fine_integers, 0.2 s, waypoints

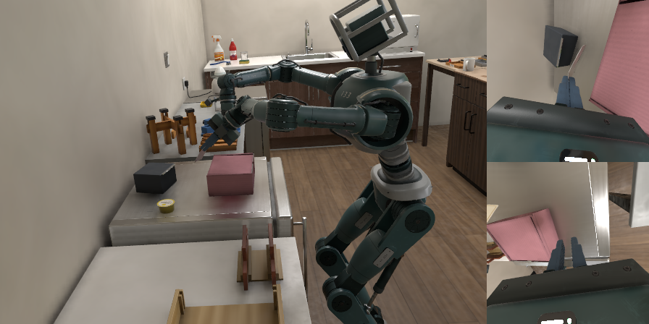R 535 -184 184, 1 28 -96, -1 -96 -28, 15. L 605 39 209, 76 -2 -65, -65 14 -75, 0. Base. Camera 378 1437 671, 6 -93 -35, -100 -4 -7
53549,-18425,18419,-28555,190,-63,1454,60480,3941,20920,-15727,18210,-7426,0,0,0,0

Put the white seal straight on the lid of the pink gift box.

53567,-18429,18410,-28562,190,-71,1454,56180,3738,20816,-16469,17637,-7767,46,-7,6,3
